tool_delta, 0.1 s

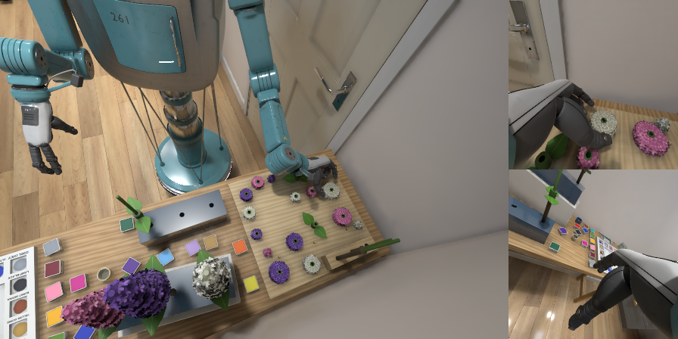R -431 590 324, 0 100 0, -6 0 -100, 96, tips 15 -12 123, 21 106 124, 4 106 125. L 312 712 312, 55 71 -44, -63 0 -78, 44, tips 15 -6 124, 15 -87 125, 6 -43 74. Base. Camera 761, 9 89 44, 100 -10 0

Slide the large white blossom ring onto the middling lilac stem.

R500500500 L497501520500500500499t500498500i500502500m500500500 B500500500
